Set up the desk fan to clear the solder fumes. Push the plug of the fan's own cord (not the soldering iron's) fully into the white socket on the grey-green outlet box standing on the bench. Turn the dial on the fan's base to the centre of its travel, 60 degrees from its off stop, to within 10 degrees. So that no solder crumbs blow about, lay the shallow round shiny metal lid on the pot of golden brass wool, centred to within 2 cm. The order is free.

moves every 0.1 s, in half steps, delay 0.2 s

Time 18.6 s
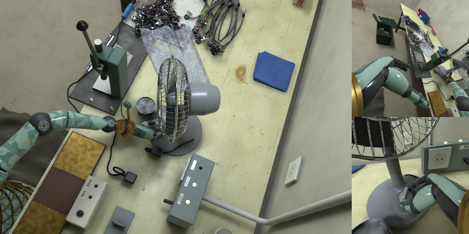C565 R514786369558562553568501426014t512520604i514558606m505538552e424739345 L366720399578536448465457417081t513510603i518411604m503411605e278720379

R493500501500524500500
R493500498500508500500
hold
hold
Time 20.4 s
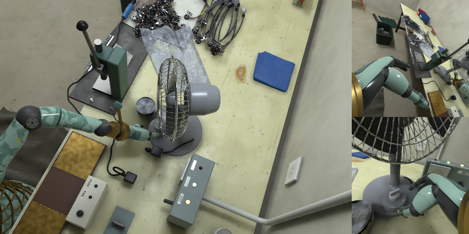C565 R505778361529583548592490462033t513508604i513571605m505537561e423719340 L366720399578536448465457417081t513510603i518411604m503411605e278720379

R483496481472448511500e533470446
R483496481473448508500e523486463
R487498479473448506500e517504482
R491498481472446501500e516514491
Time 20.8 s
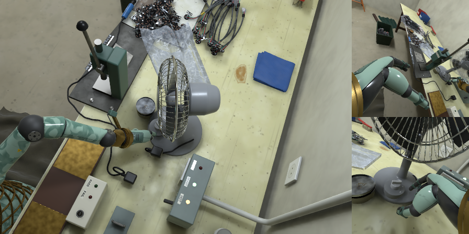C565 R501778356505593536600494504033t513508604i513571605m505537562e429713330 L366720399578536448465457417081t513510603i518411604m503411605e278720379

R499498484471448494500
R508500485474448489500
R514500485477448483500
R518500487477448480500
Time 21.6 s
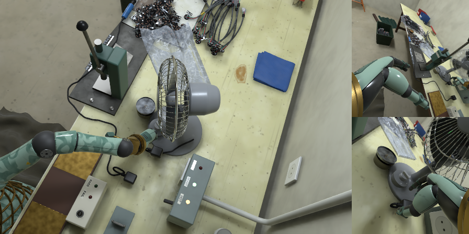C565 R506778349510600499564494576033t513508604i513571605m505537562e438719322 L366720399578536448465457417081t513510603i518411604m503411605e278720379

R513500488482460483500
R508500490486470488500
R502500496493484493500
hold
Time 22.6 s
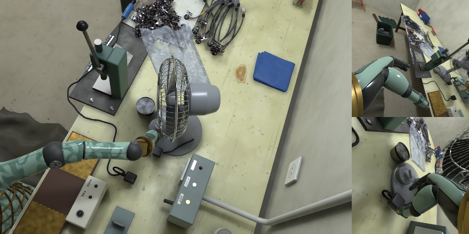C565 R511779347525596490535500594033t513508604i513571605m505537562e442725318 L365720399578536448465457417081t513510603i518411604m503411605e278720379

hold
hold
hold
hold
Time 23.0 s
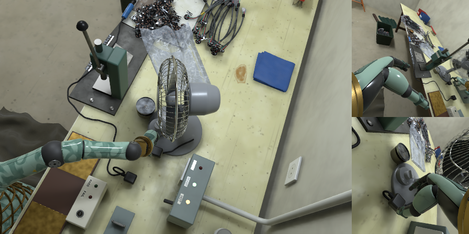C565 R510778347525596490535500594033t513508604i513571605m505537562e441724318 L366720399578536448465457417081t513510603i518411604m503411605e278720379

Rt500497501i501504501m500500507
R496498498t500491501i503511501m499506524
Rt500485500i505513500m499528539
Rt500485498i506513498m500549534
hold
Rm501529504
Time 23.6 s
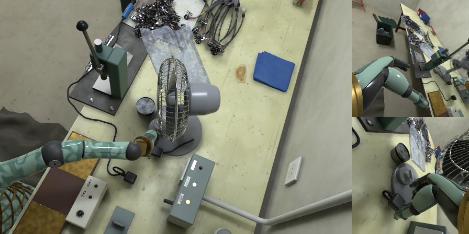C565 R510778347525596490535500594065t513494604i518585606m504560601e441724318 L366720399578536448465457417081t513510603i518411604m503411605e278720379

Rm501513500
hold
Rm500502500
R496502498t500509501i500495501m500495500
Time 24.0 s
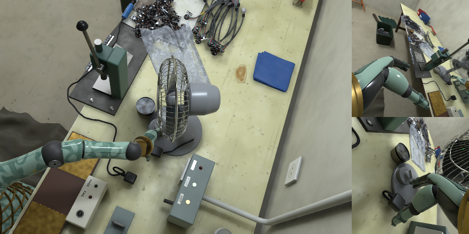C565 R510778347525596490535500594080t513489603i520589604m505589605e441724318 L366720399578536448465457417081t513510603i518411604m503411605e278720379

R497510497m500495500
R502516496499500499500t500508501i500494501m500495500
R502518496t500506500i500495500m500495500
R500520497500498497500t500505500m500495500
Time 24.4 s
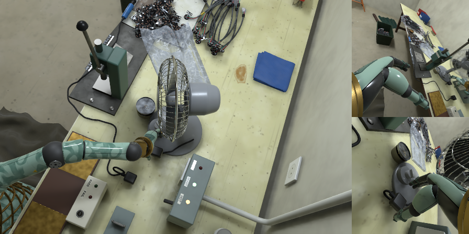C565 R511781347526596490535501594073t513498604i520583606m505585605e442726318 L365720399578536448465457417081t513510603i518411604m503411605e278720379

R500518497t500505500i500497500m500495500
R499516496t500505500i500496500m500495500
R499512496t500505500m500495500
R499508499t500505500i500497500m500495500
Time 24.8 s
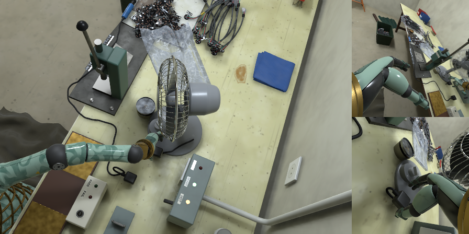C565 R512785346527596490534500594062t513504604i520578606m505579605e443729318 L366720399578536448465457417081t513510603i518411604m503411605e278720379

R499508499t500505500i500496500m500495500
R497508497t500504500m500495500
R497508497t500504500i500496500m500495500
R497508497t500504500i500496500m500495500
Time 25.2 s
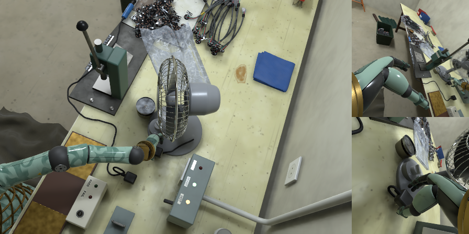C565 R513787346527596490534500594051t513509604i520574606m505573605e444732317 L366720399578536448465457417081t513510603i518411604m503411605e278720379

R497506497t500504500m500495500
R496506496t500504500i500496500m500495500
Rt500503500i500496500m500495500
Rt500503500i500496500m500495500
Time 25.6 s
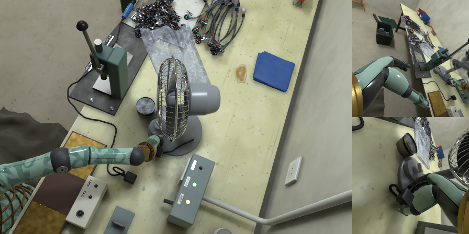C565 R513789346527596490534500594042t513514604i520569606m505567605e444734317 L366720399578536448465457417081t513510603i518411604m503411605e278720379

Rt500504500i500495500m500495500
Ri500495500m500495500
Rt500499500i500494500m500500499
Ri500494500
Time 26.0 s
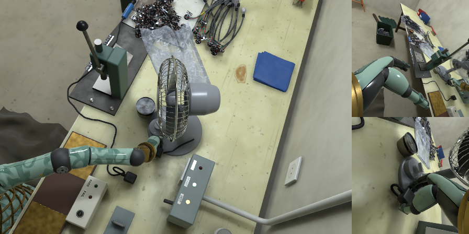C565 R513789346527596490534500594034t513516605i520564606m505562606e444734317 L365720399578536448465457417081t513510603i518411604m503411605e278720379

Rt500504499i500498499m500497499
R494492497499500499500t501517496i500494498m500492498
R490472495t502528492i499489497m500487496
R488458489498502491500t503530490i499486496m500486495e485452513
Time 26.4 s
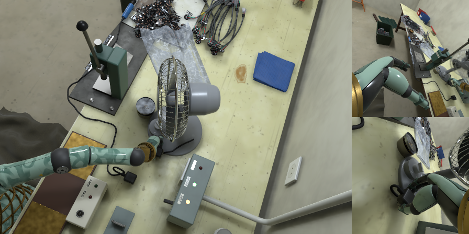C565 R513789346527596490534501594032t513516604i520561605m505561605e444733317 L366720399578536448465457417081t513510603i518411604m503411605e278720379

R487460479494502478500m499485495
R486466472489500470500
R486474470488500465500
R490478468486502464500
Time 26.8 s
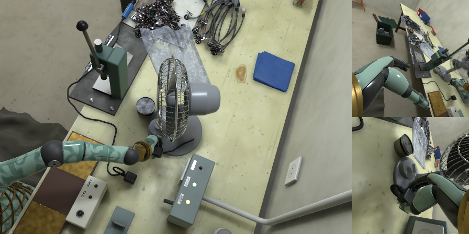C565 R512781342540590485535500594030t513518604i520561605m505561605e439718317 L365720399578536448465457417081t513510603i518411604m503411605e278720379

R492482464483502467500
R492484467483502467500e519512378
R499482474485500465500e518534395
R508474479486500464500e508524449
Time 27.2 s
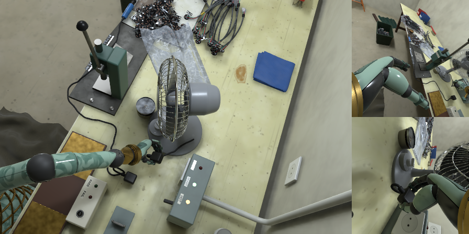C565 R512777335562575475536501593030t513518604i520561605m505561605e440713296 L365720399578536448465457417081t513510603i518411604m503411605e278720379

R511474479486500464500e502508487
R514476479486500464500e503504500
R518478478486500464500e506508503
R520478477486500464500e505508506
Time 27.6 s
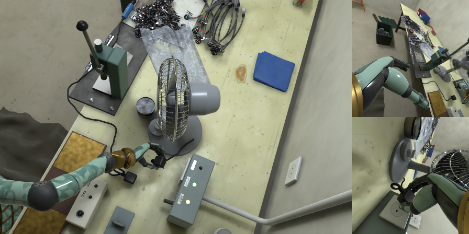C565 R516771331579553469536501593030t513518604i520561605m505561605e441716289 L365720400578536448465457417081t513510603i518411604m503411605e278720379

R521478476486500464500e505508512
R520480477488500468500e506508516
R514484482490500474500e506506519
R509486489493500480500e505506517
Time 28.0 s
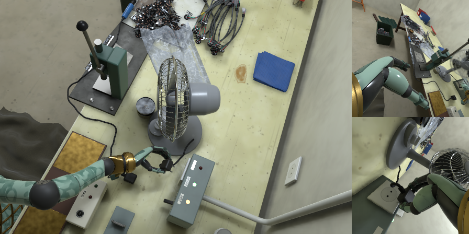C565 R521766326590527465536500593030t513518604i520561605m505561605e442717290 L366720399578536448465457417081t513510603i518411604m503411605e278720379

Re505506512
hold
hold
hold
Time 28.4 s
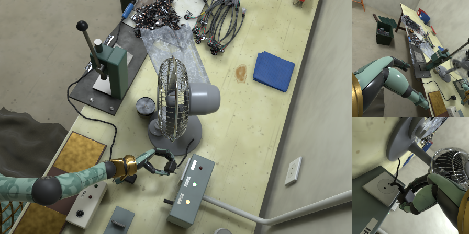C565 R523764325592518465536500593030t513518604i520561605m505561605e442717292 L366720399578536448465457417081t513510603i518411604m503411605e278720379

hold
hold
R497498497
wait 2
R505498493
R513498488e505508509
R516500488e505508512
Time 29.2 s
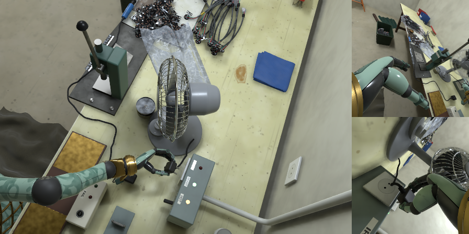C565 R524764324592518465536500593030t513518604i520561605m505561605e442718292 L365720399578536448465457417081t513510603i518411604m503411605e278720379

R516500491e505510512
R512504492e505512509
R505506493501500501500e504508510
R499508496505500514500e499498511
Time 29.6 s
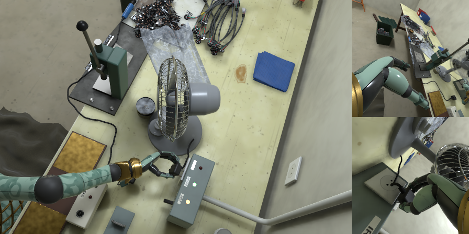C565 R528765322592518465536500593030t513518604i520561605m505561605e443719294 L366720399578536448465457417081t513510603i518411604m503411605e278720379

R496508498511500528500i498486497m500484494
R496508498514500533500
R499508499512500535500
R499510499512500535500
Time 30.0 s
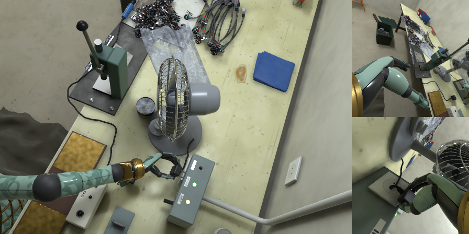C565 R527767322587536467536500593030t512518604i520561605m505560604e442718294 L365720399578535448465457417081t513510603i518411604m503411605e278720379

R499512499514502536500
R500512497514502536500
R503512497514500536500t507529490m499486495
R504512496514500536500
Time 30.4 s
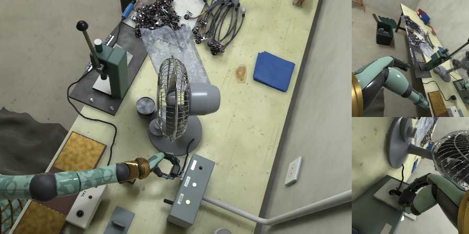C565 R527768323575559471536500593030t510517604i519560605m506560604e442717295 L365720399578535448465457417081t513510603i518411604m503411605e278720379

R503512494512500535500
R502512496509500522500
R500510497504500510500t508530490m500487497
R493504501
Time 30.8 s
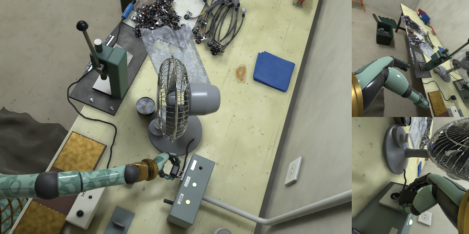C565 R527768323561576476536500593030t510517604i519559605m505559603e444721297 L365720399578535448465457417081t513510603i518411604m503411605e278720379

R487498506500500500500
R482498510498500491500
R479498513492500483500
R481506515491500475500
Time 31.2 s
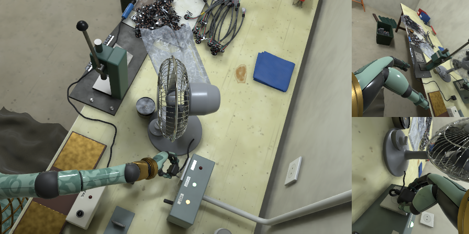C565 R525769324562575476536500593030t515517604i520560605m505560605e442717297 L366721400578536448465456417081t513510603i518411604m503411605e278720379

R486516515490500471500
R495528515489498472500
R504536513489498472500t501530490m499486495
R508538512492500473500
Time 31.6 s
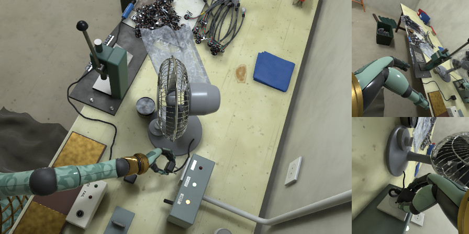C565 R524772328575559471536501593030t516517604i520560605m505559605e441716299 L365720399578536448465457417081t513510603i518411604m503411605e278720379

R507534510491500475500
R503518506494500484500
hold
R496496498
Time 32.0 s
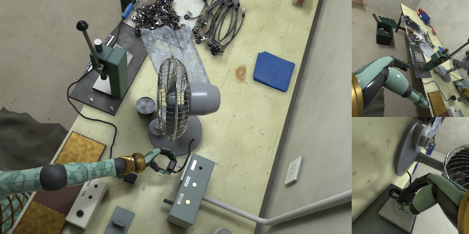C565 R526779330584543467536501593030t515517604i520560605m505559605e444722303 L366720399578536448465457417081t513510603i518411604m503411605e278720379

hold
hold
R502498496500498503500
R504498496501496507500
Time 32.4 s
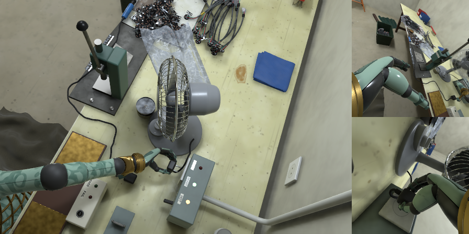C565 R526779330584543467536501593030t515517604i520560605m505559605e444722303 L365720399578536448465457417081t513510603i518411604m503411605e278720379

R506498495500496508500
R506500495500496508500t500530490m500486494
R506498495
R506498495
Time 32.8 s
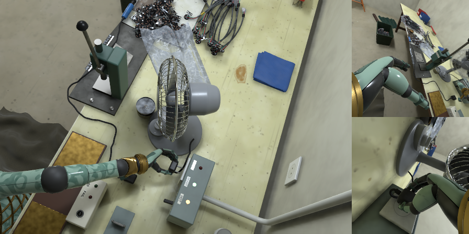C565 R527779329582548470533503594030t514517604i520560605m505559605e445723301 L366720399578536448465457417081t513510603i518411604m503411605e278720379

R507500493
R507498493
R509498495
R510502496
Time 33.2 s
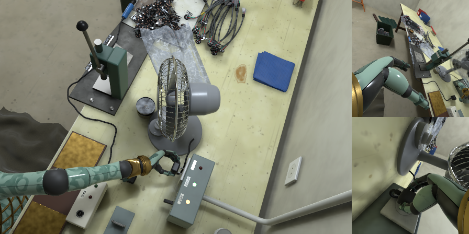C565 R529779328582549470533503594030t513517604i520560605m506559605e445725300 L365720399578536448465457417081t513510603i518411604m503411605e278720379

R512502495
R515500492
hold
R512502495
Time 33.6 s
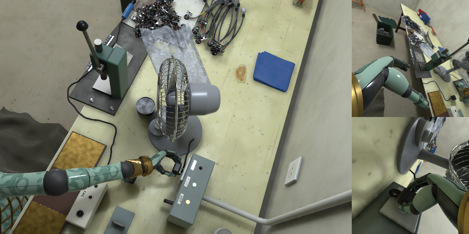C565 R530779328582549470533503594030t514517604i520560605m506559605e446728300 L364720400578535448465457417081t513510603i518411604m503411605e278720379

L504500496
hold
Rt500523494i499491498m499490497
R501502499t500508499i500497500m500496499
R496502498t500499500i500501500m500501500
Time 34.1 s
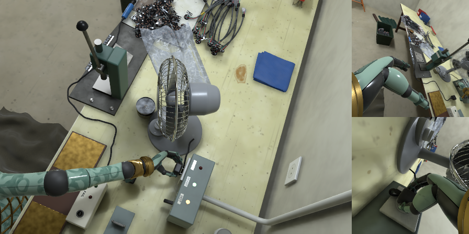C565 R531779328582549470533503594030t514517604i520560605m506559605e446728300 L365720399578535448465457417081t513510603i518411604m503411605e278720379

R496502498500500500500t500498500i500502500m500502500
R497500497t500498500i500503500m500503500
Rt501497500i500504500m500504500 L497500497
R494494497501500501500t500489499i500512500m500512500
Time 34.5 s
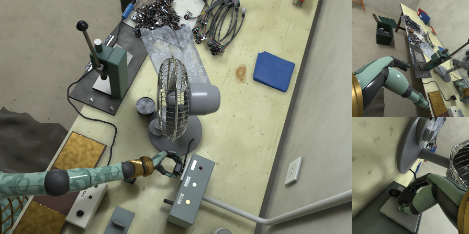C565 R531779328582549469533503594035t514514605i520562605m506561605e446727300 L366720399578536448465457417081t513510603i518411604m503411605e278720379

R493482495508504512500t499489500i500512500m500513500
R495474491514506522500
R501482489514504525500t499497500i500504500m499505500
R506500489511502525500
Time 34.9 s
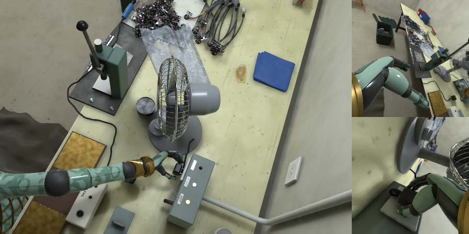C565 R531778327578555470535502594056t513504604i520573605m506573605e445725299 L366720399578536448465457417081t513510603i518411604m503411605e278720379

R505518493506502516500
R499530496504500507500
R496536498501500504500
R494540497501500504500
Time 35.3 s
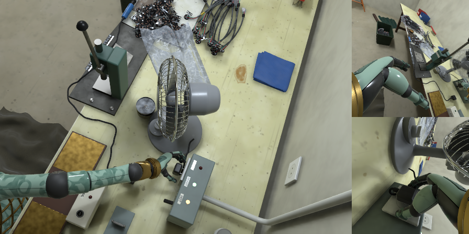C565 R532779326568568473536500593060t513503604i520575605m504577605e447730299 L366720399578536448465457417081t513510603i518411604m503411605e278720379

R496542496501500504500m502496501
R493538495m502495501
R479518503m502494501
R464494511497500497500
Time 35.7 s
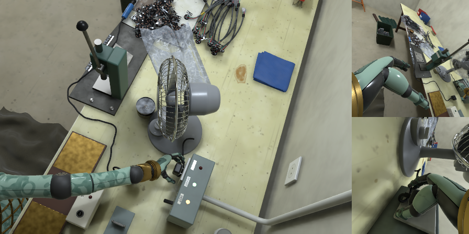C565 R532787326566570475536500593061t513503604i520575605m505579605e448736299 L365720399578536448465457417081t513510603i518411604m503411605e278720379

R454474515495502491500m501495500
R448464511489506488500
R456470502482516486500m500496499e474438564
R471482494479524489500m499501500e471464593
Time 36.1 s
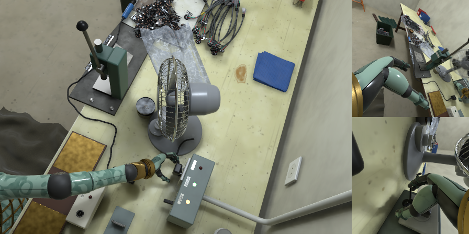C565 R525786329569567472537501593059t513503604i520575605m506574606e444722301 L366720399578536448465457417081t513510603i518411604m503411605e278720379

R481494493476526492500m499503500e467490610
R483496493476528492500
R483496491478528493500
R483494491478528493500
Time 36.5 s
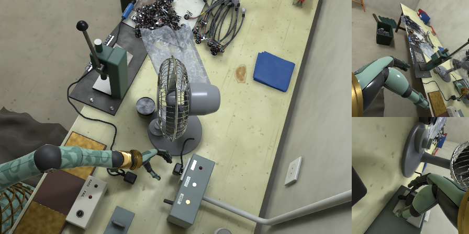C565 R519782327567554450553511584059t513503604i520575605m505574606e437718322 L365720399578536448465457417081t513510603i518411604m503411605e278720379

R484494488476528492500
R483494493481524490500
R487496504489514494500
hold
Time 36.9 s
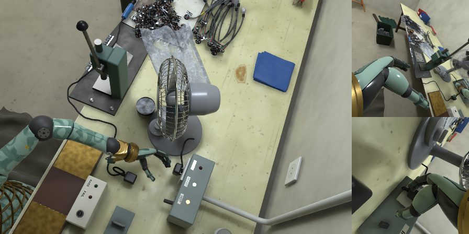C565 R516780325557540428570521568060t513503604i520575605m505575605e425734344 L365720399578536448465457417081t513510603i518411604m503411605e278720379

hold
hold
hold
hold
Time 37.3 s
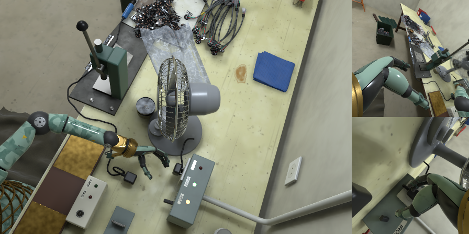C565 R515780326555537425573522564060t513503604i520575605m505575605e423739346 L365720399578536448465457417081t513510603i518411604m503411605e278720379

hold
R497500494
hold
hold
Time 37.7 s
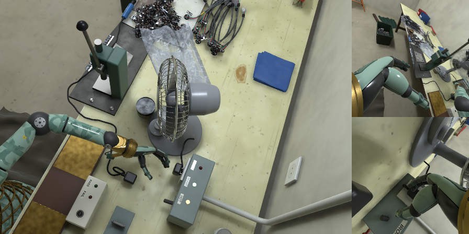C565 R515780325555536425573522564060t513503604i520575605m505575605e423739346 L366720399578536448465457417081t513510603i518411604m503411605e278720379

hold
Rt504502501i500503499m500501500
Rt525515500i500512497m500509500
Rt543537490i501530489m500527498
Rt543556474i502534484m499539491
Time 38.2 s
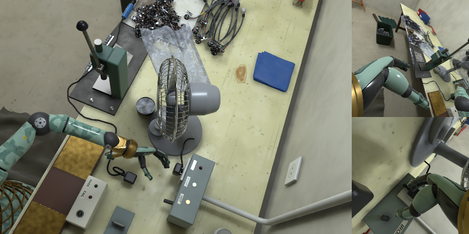C565 R515780325555537425573522564060t515504605i520577605m505576605e424739346 L366720399578536448465457417081t513510603i518411604m503411605e278720379

Rt518565462i502529482m498538484
Rt493553465i501517486m498527483
Rt484532478i500509491
Rt490512492i500498501m500504496
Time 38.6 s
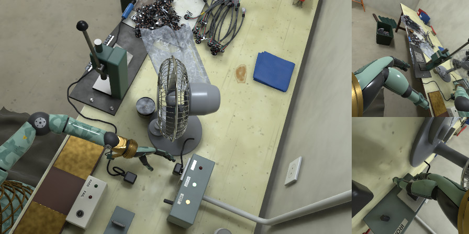C565 R515780325555536425573522564038t563565577i522614588m504618595e424739346 L366720399578536448465457417081t513510603i518411604m503411605e278720379

Rt497499503i498468516m500480513
Rt498487513i496429506m500432514
Rt490477519i495424471m501411481
Rt480475517i497450455m501432452
